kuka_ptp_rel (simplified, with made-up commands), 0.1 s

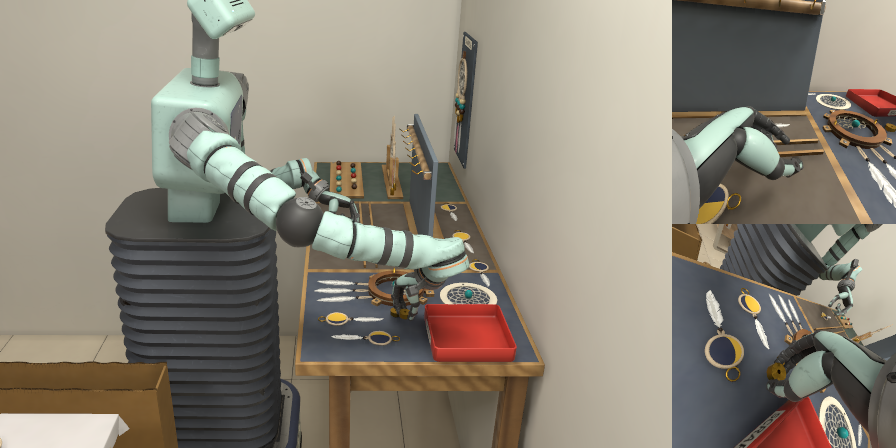R joints 58 55 -58 53 150 -112 -81, 491 -344 44, 0 1 -100, -51 86 1, 17, tips 13 24 104, 20 55 105, 5 53 105. L joints -2 13 -34 130 18 -69 89, 368 14 75, 18 -72 -67, -97 -24 0, 15, tips 13 -20 104, 13 -58 105, 5 -36 62. Torso joints 265. Base. Camera 345 -1509 798, 0 91 -42, 100 0 0

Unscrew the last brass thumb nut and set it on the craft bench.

R: PTP_REL {A1 -0.34, A2 -1.08, A3 0.14, A4 -1.97, A5 -0.66, A6 0.13, A7 -1.42}
R: GRIP(2.3)
R: SET_thumb({thumb_x -0.4, thumb_y 0.2, thumb_z 0.9})
L: GRIP(15.2)
